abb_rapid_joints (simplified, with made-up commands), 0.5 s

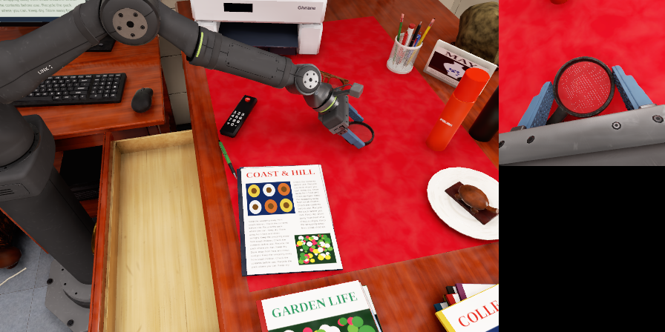R joints 3 74 42 142 -22 48, 917 -99 154, 70 -27 -67, -36 -93 0, 83. Camera 508 -690 838, 12 61 -78, 98 -20 -1
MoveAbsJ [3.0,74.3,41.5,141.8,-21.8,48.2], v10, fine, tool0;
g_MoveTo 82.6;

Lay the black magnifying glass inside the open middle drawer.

MoveAbsJ [3.4,67.4,47.3,144.2,-22.6,45.5], v150, fine, tool0;
g_MoveTo 72.6;
